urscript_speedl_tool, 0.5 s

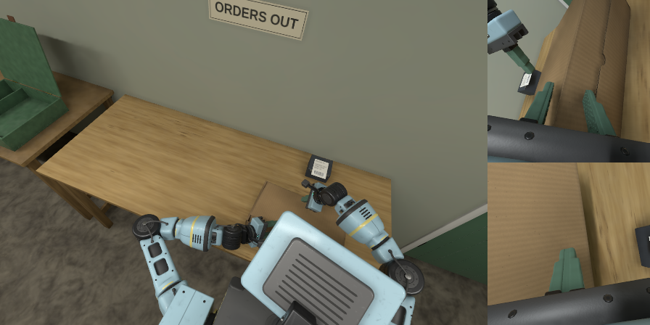R 329 918 504, -22 90 37, 35 -28 89, 0. L 189 929 373, 86 38 33, -18 85 -50, 42. Base. Camera 1071, 5 79 61, 100 -6 0

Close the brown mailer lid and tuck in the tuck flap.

speedl(in_tool([0.002, -0.128, -0.078, 0.10, -0.03, 0.03]), a=5) # right
rq_move(255) # right
speedl(in_tool([0.000, 0.000, 0.000, 0.00, 0.00, 0.00]), a=5) # left
rq_move(157) # left
set_base([0.000, 0.000, 0.000])
